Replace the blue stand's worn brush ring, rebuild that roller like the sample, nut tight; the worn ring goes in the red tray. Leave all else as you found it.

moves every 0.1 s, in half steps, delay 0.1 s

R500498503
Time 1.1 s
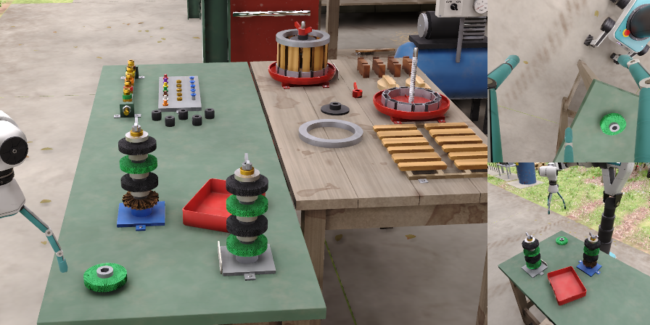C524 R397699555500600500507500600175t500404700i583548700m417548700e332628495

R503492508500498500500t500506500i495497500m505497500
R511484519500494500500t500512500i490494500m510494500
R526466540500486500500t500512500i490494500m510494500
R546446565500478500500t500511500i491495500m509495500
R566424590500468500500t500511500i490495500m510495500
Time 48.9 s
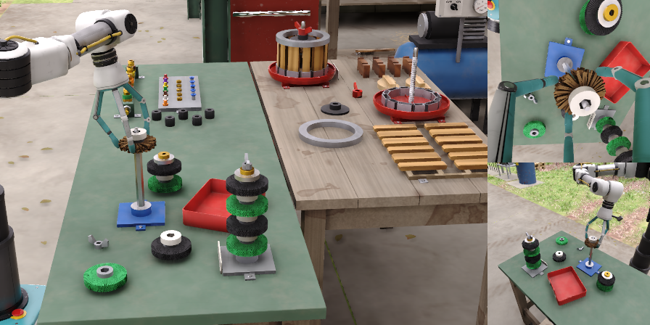C524 R432687699521598496596479479082t500473702i550529701m450528701e386616619

R522390507498510501500
R546426509498522501500
R571460514497532500500
R590490517499540498500e543488548
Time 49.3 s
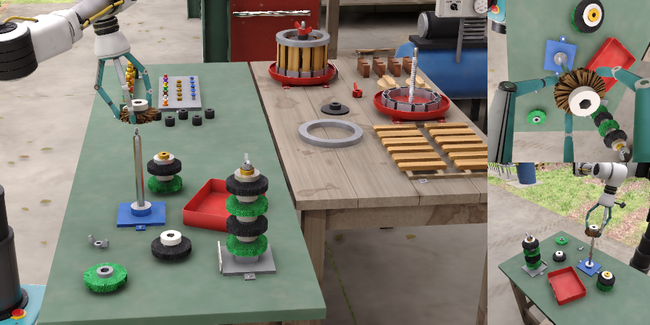C524 R435670699520598495595479475082t500473702i550529701m450528701e389609621

R598508517499544498500
R589520515499540498500
R576526515499536498500
R570542512499532498500
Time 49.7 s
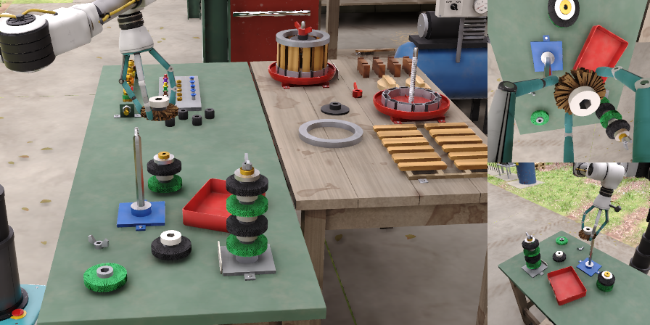C524 R448670701518598490587480456082t500473702i550529701m450528701e396607629

R570560512500532497500
R578582513500534497500
R588598514500540497500
R596608515499542498500
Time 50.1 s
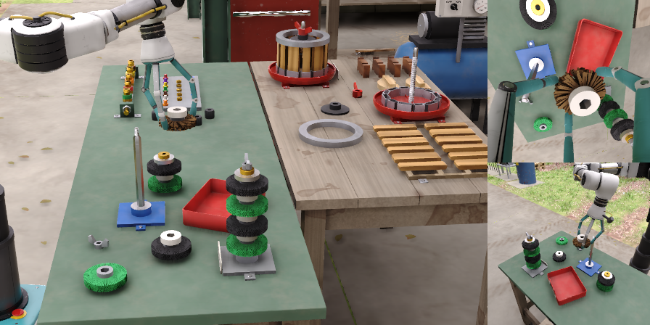C524 R460678702516598487578479442082t500473702i550529701m450528701e401611637

R599614516499544498500
R602616516499544498500
R599614516500544497500
R591604514500540497500
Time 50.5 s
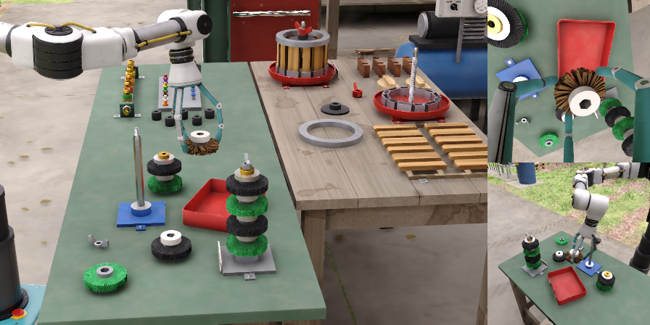C524 R475695704512598484563480425082t500473702i550529701m450528701e407618649

R580590512500536497500
R560568509499528496500
R540546508499518498500
R522524504498510497500
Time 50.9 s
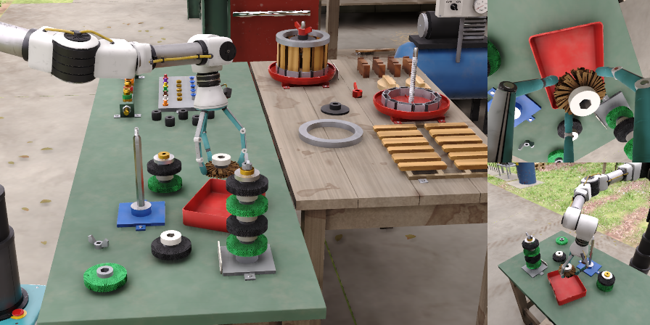C524 R488710706509598482547480414082t500473702i550529701m450528701e411625664

R510510503
R502502503500502497500
hold
R497498502
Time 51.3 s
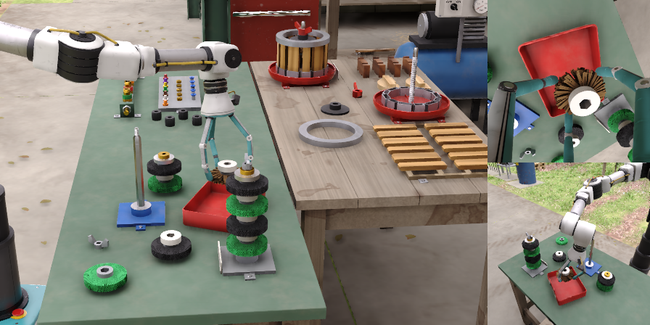C524 R491713706509598481543479412082t500473702i550529701m450528701e412626669

hold
hold
R497504502500502500500
R495512503500506500500
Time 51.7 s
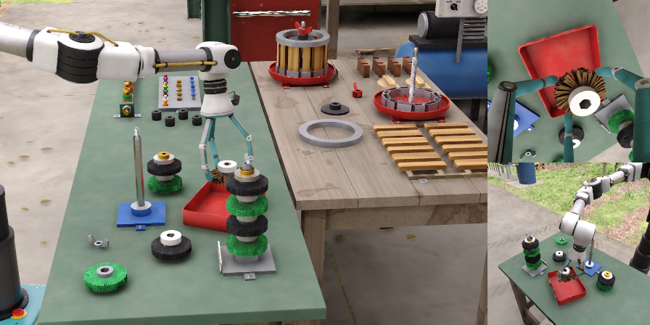C524 R491713706509598481543479412082t500473702i550529701m450528701e412626668

R493534505500512500500
R493554505500516500500
R492576503499514498500
R496586501
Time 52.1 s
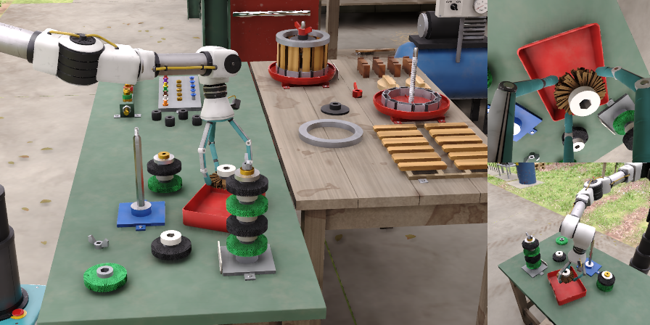C524 R490718707508598481539480410082t500473702i550529701m450528701e412629670

R494580502
R497566502
R497548502500500500500
R500534503
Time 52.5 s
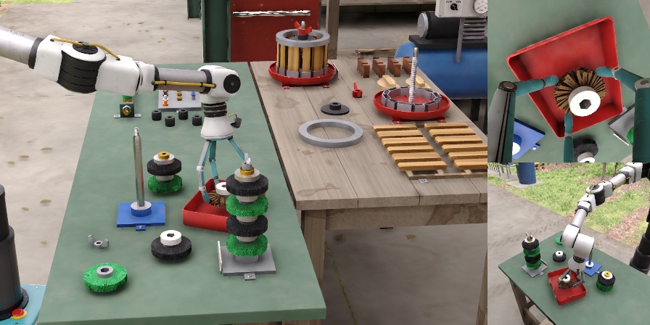C524 R490730707508598480535479409082t500473702i550529701m450528701e411634674

hold
R498508501
hold
hold
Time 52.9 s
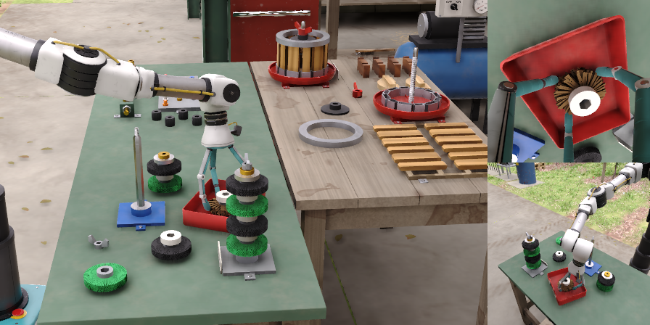C524 R490735707507598481535479409082t500473702i550529701m450528701e411637677

hold
R497498502
Rt500491500i507504500m493504500
Rt500492499i511506499m489506499
Rt500492500i513507499m487507499
Rt500492499i505503499m495503499
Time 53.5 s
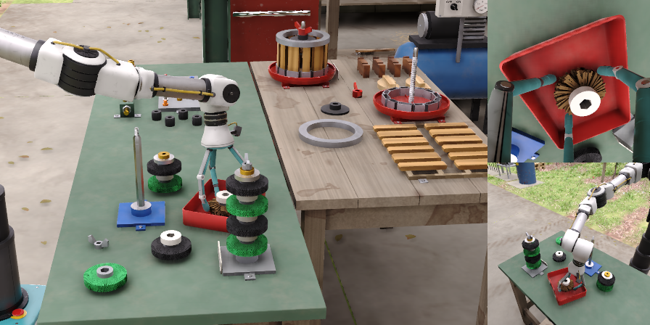C524 R490735707508598481535479409094t500466701i555532701m445532701e411637677

Rt500495499i498499500m502499500
Rt500498499i495497500m505498500
Rt500501499m504498500
hold
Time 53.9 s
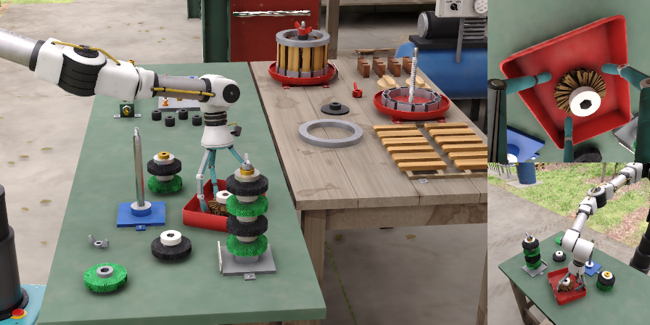C524 R490735707508598481535479409104t500460700i558534700m442533700e411637677

Rt500501500
Rt500501500
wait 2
R497476500504500502500t500498500i496498500m504498500
R499456498511500505500i491495500m509495500
R502446489520500508500t500499500i490494500m510494500
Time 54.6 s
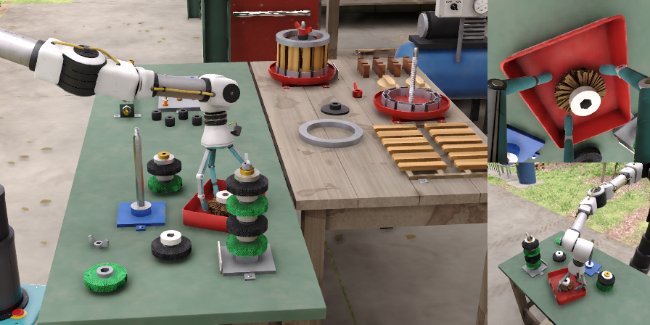C524 R490734707507598481535480409097t500461700i554531700m446531700e411637676

R507452478527500510500i490494500m510494500
R510472466530500511500i490494500m510494500
R516488457526500509500i490494500m510494500
R512498465t500503499i497499499m503498499
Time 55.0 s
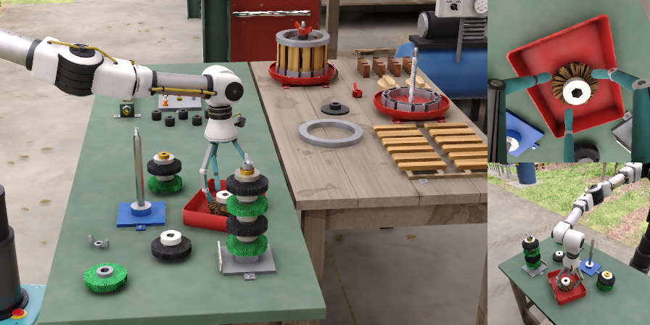C524 R491728704502600494536494407076t500460700i541523700m460523700e410634671

R507502478t500510498i490495498m510494498
R501500492503500500500t500499500i497498500m503498500
Rm501499501
hold
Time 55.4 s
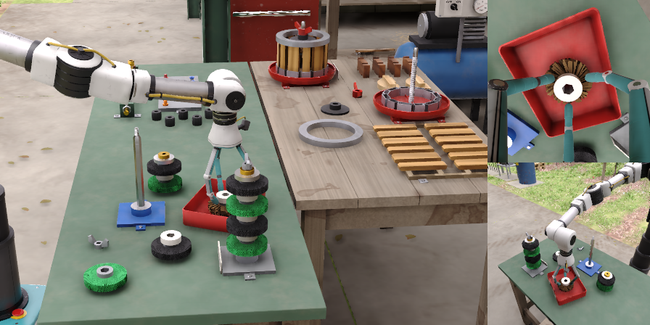C524 R492728701500600500536500407063t500463699i533519699m467519699e410635670

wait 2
R497498502t500505500i496498500m505498500
R497500502
Rt500505500i496498500m505498500
Rt500505500i496497500m505497500
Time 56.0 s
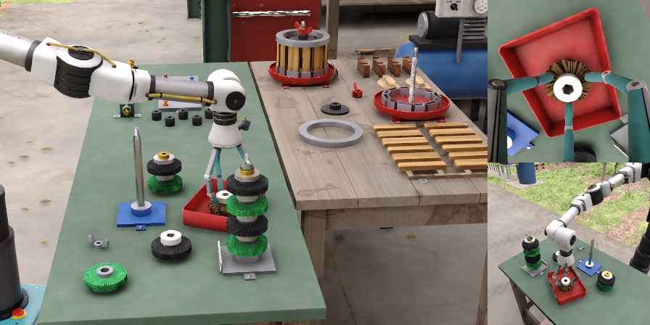C524 R492728701500600500536500407060t500464699i532518700m469518700e410635670

Rt500505500i496497500
Rt500505500i495497500m505497500
Rt500505500i495498500m505497500
Rt500505500i495498500m505497500
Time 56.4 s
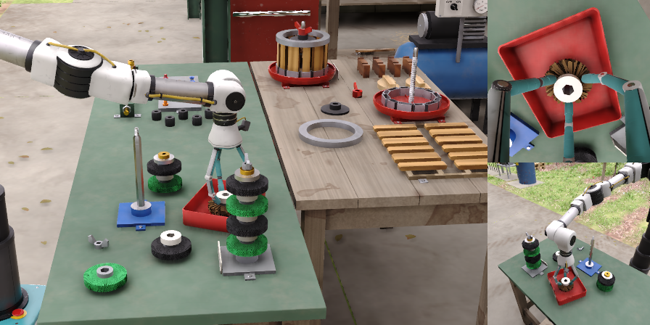C524 R492729701500600500536500407048t500470699i527515700m474515700e410635670

Rt500500499i495497500m500499500
Rt500504499i495497498m506496498
Rt500510498i489493497m513492496
R496496501t500515496i484490494m520490493
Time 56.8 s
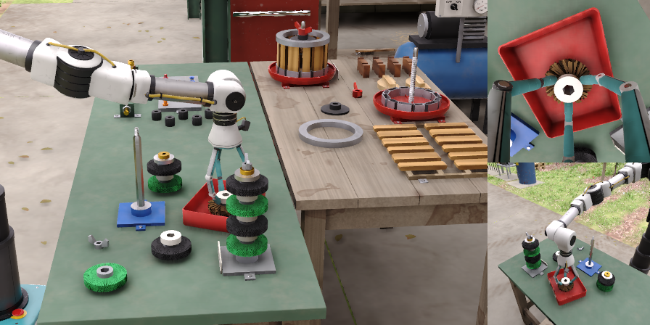C524 R492729701500600500536500407044t500471699i524514700m475514700e410635670

R490490493500498500500t500515496i483490494m519489494
R481482479500496500500t500514496
R462470453500488500500i482490494
R444462427500482500500
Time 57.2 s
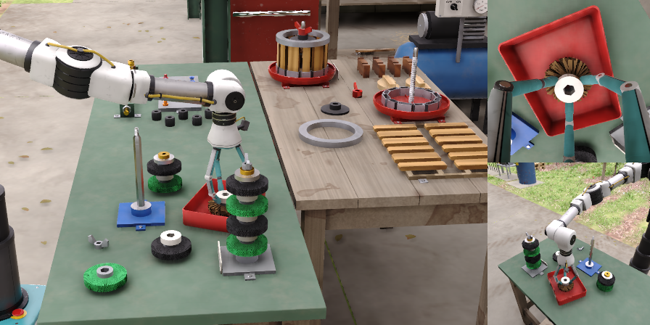C524 R491728700500600500537500407041t500474699i524514699m477514699e410635668

R421458399500476500500
R406458378501470502500
R394464364501468502500
R391468359500466503500
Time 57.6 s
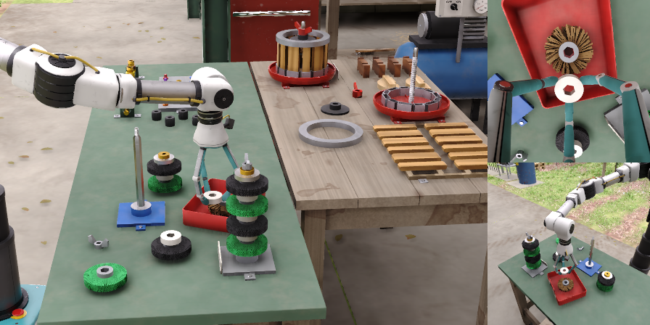C524 R482723687501600500547499411041t500474699i524514699m477514699e402633647

R390472358500464503500
R390472358500464503500
R390474358500464503500
R390474358501466502500
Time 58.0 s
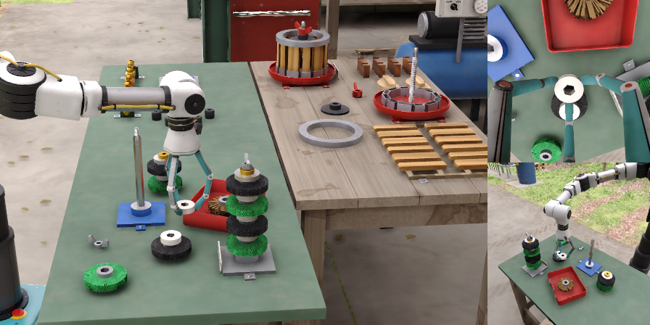C524 R466718665501600500562499422041t500474699i524514699m477514699e387630624

R388474359501466502500
R389474356500464500500
R389474356498464501500
R391474359498464501500
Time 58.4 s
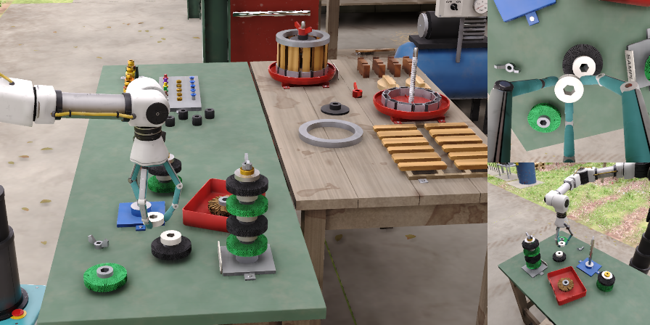C524 R450715643501600500575500434041t500474699i524514699m477514699e369626607

R399476368498468501500
R410478383500472500500
R429482410500478500500
R448486436500484503500
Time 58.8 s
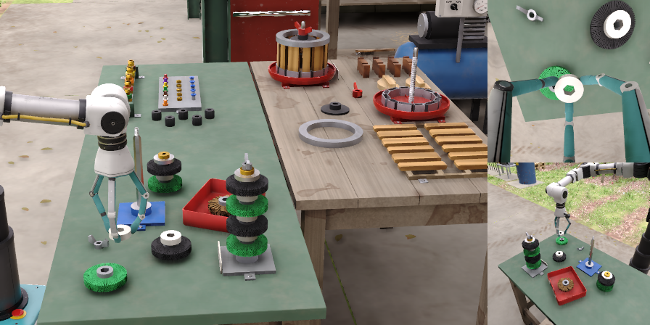C524 R434712622501600500586499448041t500474699i524514699m477514699e350620598

R470490465
Rt500513497m517488494
R494496495
hold
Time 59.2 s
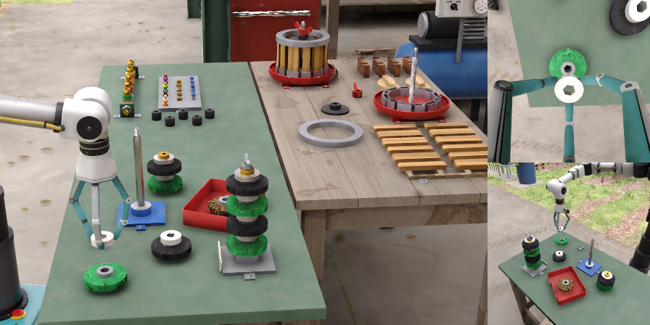C524 R428710613500600500589500455041t500474699i523514699m477514699e343618595

hold
hold
R498504504
R497514507
R496532512500498500500
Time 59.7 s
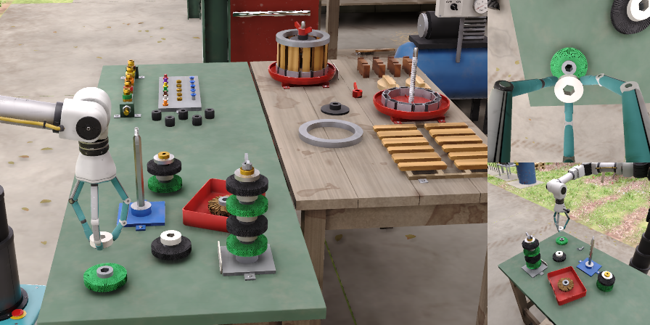C524 R428710613499600500589500455041t500473699i523514699m477514699e343618595

R497550520
R496566522
R496576522499498498500
R497570517500498497500
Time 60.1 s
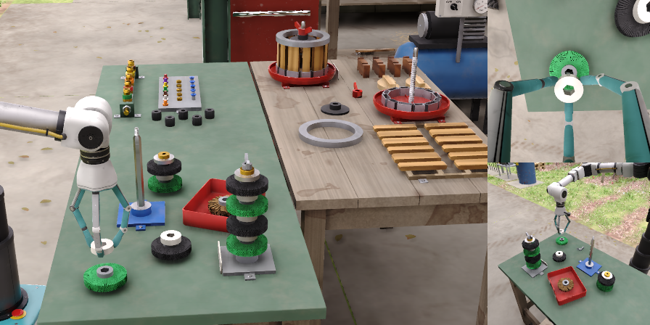C524 R428717615499600500589501455041t500473699i523514699m477514699e344620596

R496560512
R496542505
R496530505
R498516504
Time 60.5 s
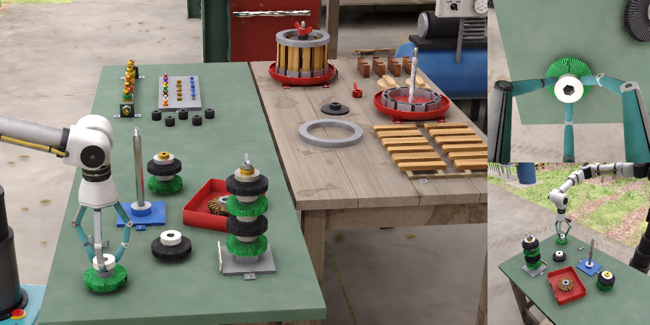C524 R427727617500600500590500456041t500473699i523514699m477514699e346623597

hold
hold
hold
hold
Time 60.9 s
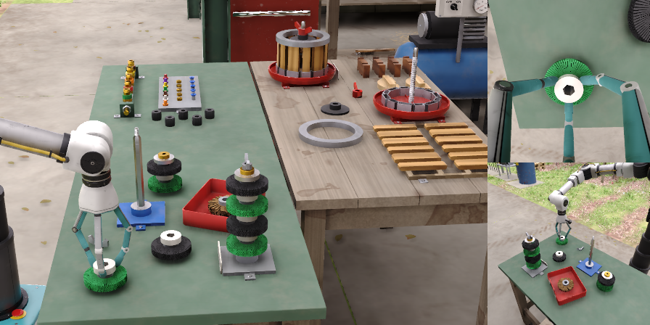C524 R427730617500600500590500456041t500473699i523514699m477514699e346624597

Rt500493501i509505502m491505502
hold
Rt500493500
Rt500494500i509505501m491505501
Rt500495500i509505501m491505501
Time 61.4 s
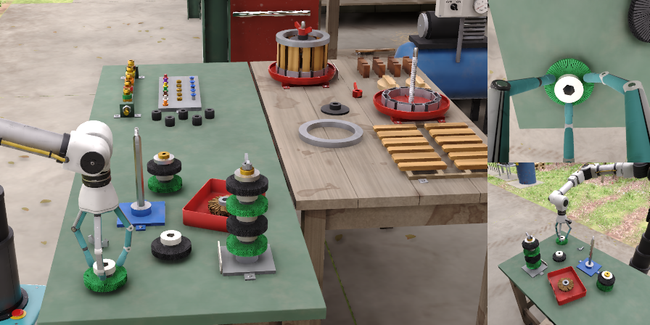C524 R427730617500600500590500456058t500467700i531518701m469518701e346624597

Rt500497500i509505501m491505501
Ri509505500m491505500
Ri508505500m492504500
Ri507504499m493504499
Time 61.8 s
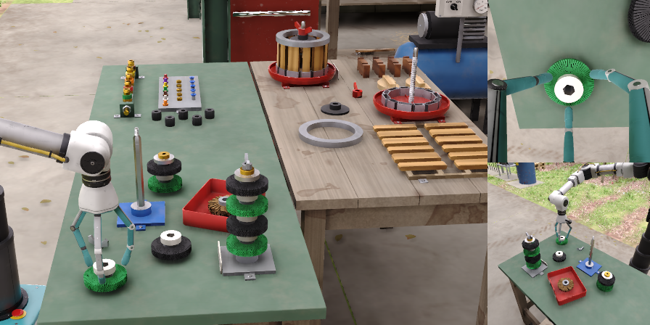C524 R427730617500600500590500456078t500462699i542524702m458524702e346624597

Ri507504499m494504499
Ri507504499m494504499
Ri507504499m494504499
Ri506503499m494503499
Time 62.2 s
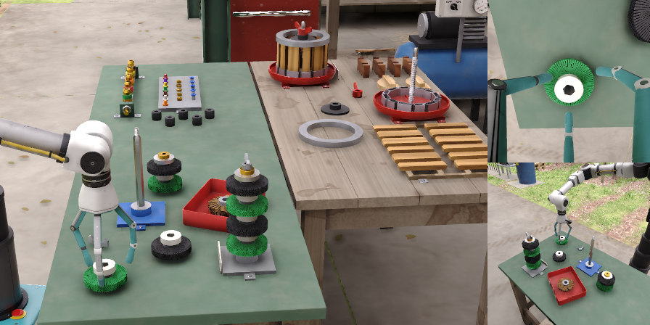C524 R427730617500600500590500456092t500462699i552530701m449530701e346624597

Ri504502499m495503499
R497498502
R487496509498500497500
R475498513494500492500
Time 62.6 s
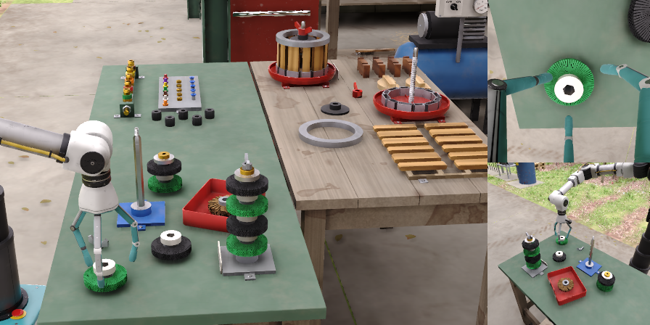C524 R427730617500600500590500456101t500462699i557533700m443533700e346624597

R464510518490500483500
R459526519486500473500
R467534516486500470500
R478534513489500474500
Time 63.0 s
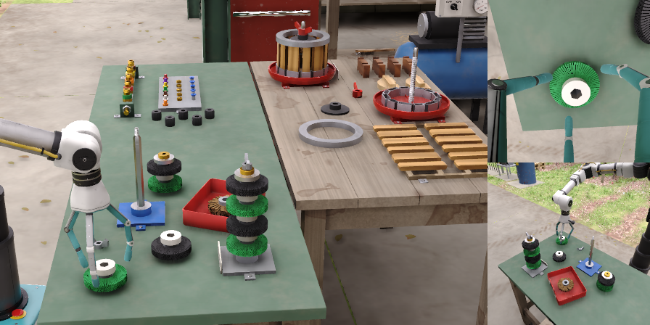C524 R424731618507600496590492456102t500462699i558533700m442534700e341622596

R490522510
R495512506
hold
hold
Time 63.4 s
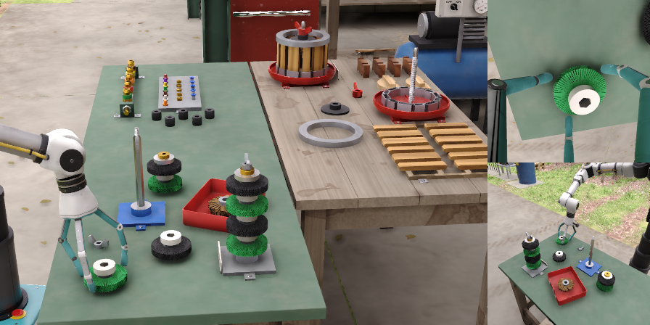C524 R422736619518598491588480457102t500462699i558533700m442534700e337622595

hold
Rt500509500i490494500m509494500
Rt500505502i487493501m512493501
Rt500505501i487493500m512493500
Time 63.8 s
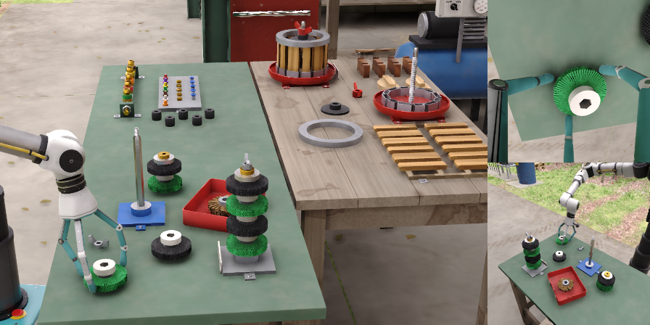C524 R422736619518598491588479457090t500467700i552530700m447530700e337622595

Rt500507501i487493500m512494500
Rt500509500m513494500
Rt500509500m513496500
Rt500511499i488496500
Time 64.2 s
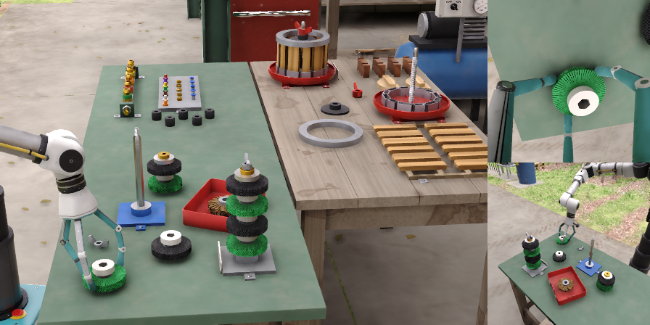C524 R422736619518598491588479457082t500471702i549527700m450527700e337622595

Rt500510499
Ri487495500m512493500
hold
hold
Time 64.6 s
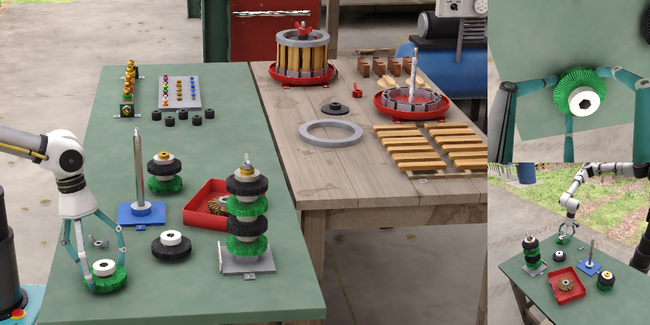C524 R422736619518598491588480457082t500473702i549529700m450529700e337622595

R500488503
R499476506
R499450516499498498500
R502428530
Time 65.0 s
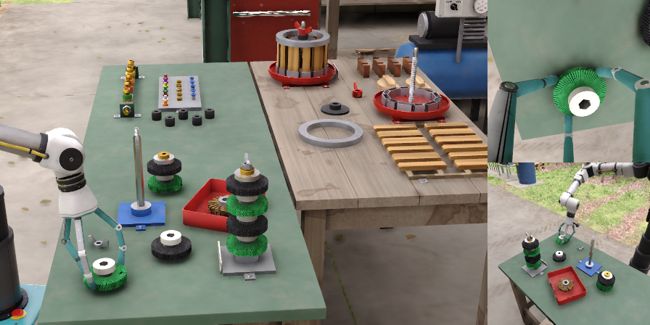C524 R422734620518598491588480457082t500473702i549529701m450528701e337622595

R504404554499494498500
R507392576500492500500
R510386594500490500500
R511384605500490500500
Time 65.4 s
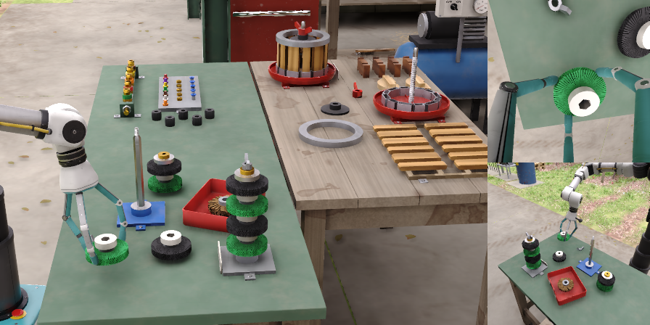C524 R423721627519598491589479460082t500473702i549529701m449528701e335619594

R511386610500490500500
R511386612498490501500e551494510
R511388612500490503500e561494513
R514386613500490500500e570492519
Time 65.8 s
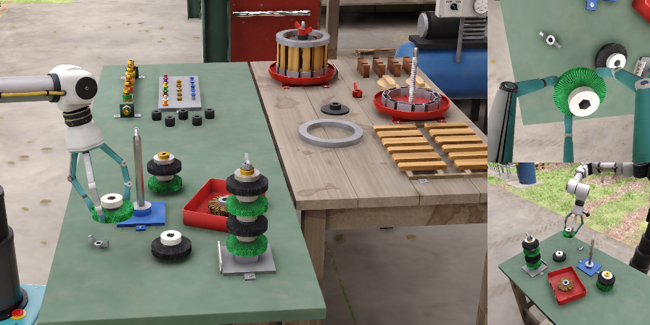C524 R425704643520598492591479464082t500473702i549529701m449528701e341618595

R512388614500490500500
R512388614500488500500
R511390612500488500500
R511394612500488500500
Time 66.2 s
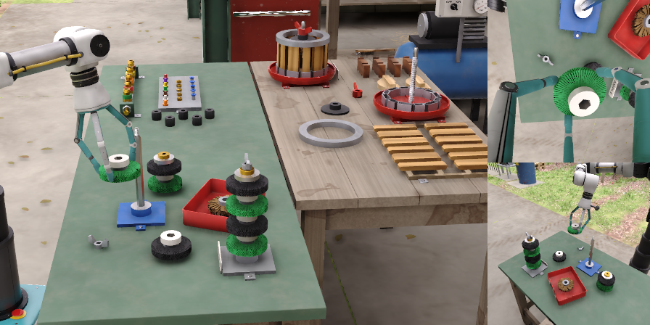C524 R427688660520598493593479469082t500473702i549529701m449528701e353617598

R510406608500490500500
R509422604500490500500
R509442604500490500500
R510462608500490500500
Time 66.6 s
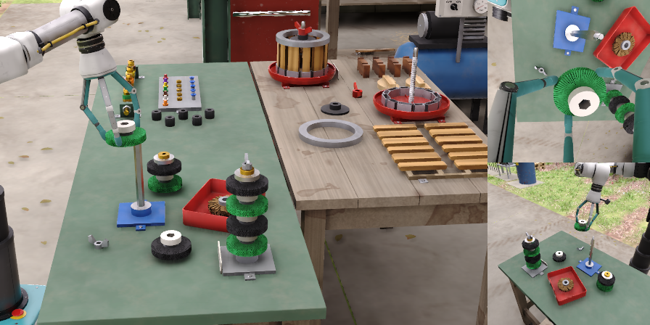C524 R429674676520598495594479475082t500473702i549529701m449528701e367616605

R511480610500490500500
R512492607500490500500
R508498587500492500500e559498549
R505500565500494500500e542498539
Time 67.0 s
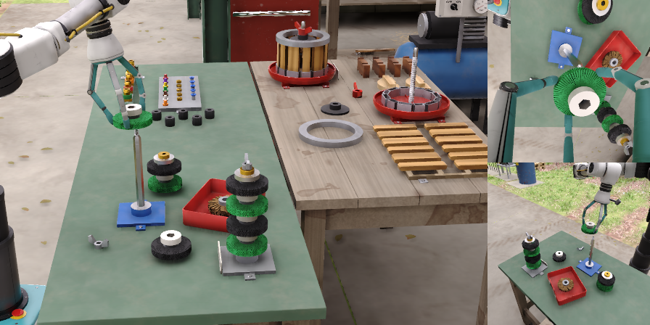C524 R431671692520598496596479480082t500473702i549529701m450528701e381616615

R502498538
R499498520
hold
hold
